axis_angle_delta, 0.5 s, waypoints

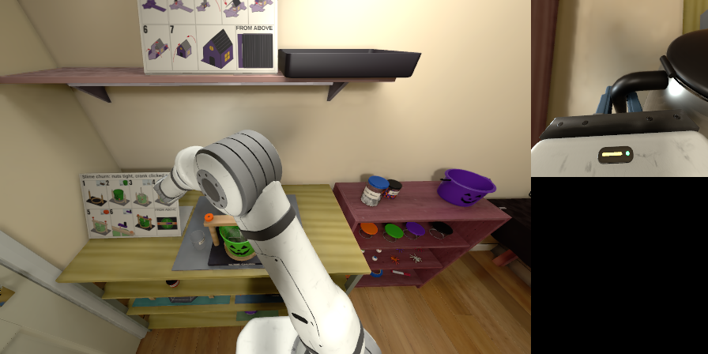R 608 296 358, 85 -51 -9, -19 -14 -97, 23. Base. Camera 12 147 728, 79 -4 -61, -4 -100 0

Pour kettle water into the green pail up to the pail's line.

position: -0.4 -0.2 0.5; rotation: 0.68 -0.74 0.00 2.1; gripper: 1.0
